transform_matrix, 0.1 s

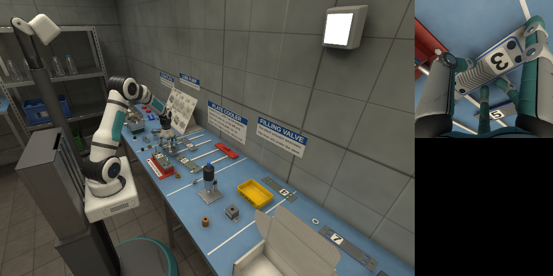R 446 372 25, 0 0 -100, 99 14 0, 49, tips 0 -34 146, 97 -32 141, 17 27 145, -17 27 145, -95 -31 143. Base. Camera 153 -788 786, 39 77 -51, 89 -46 0
matrix: -0.136 0.991 0.000 0.446 0.991 0.136 -0.004 0.372 -0.004 0.000 -1.000 0.025; gripper: 0.049; thumb: 0.000 -0.034 0.146; index: 0.097 -0.032 0.141; middle: 0.017 0.027 0.145; ring: -0.017 0.027 0.145; little: -0.095 -0.031 0.143
base: 0.000 0.000 0.000

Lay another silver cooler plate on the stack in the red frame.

matrix: -0.136 0.991 0.000 0.447 0.991 0.136 -0.005 0.372 -0.005 -0.001 -1.000 0.026; gripper: 0.034; thumb: 0.000 -0.026 0.143; index: 0.097 -0.031 0.142; middle: 0.016 0.022 0.143; ring: -0.016 0.022 0.144; little: -0.094 -0.031 0.143
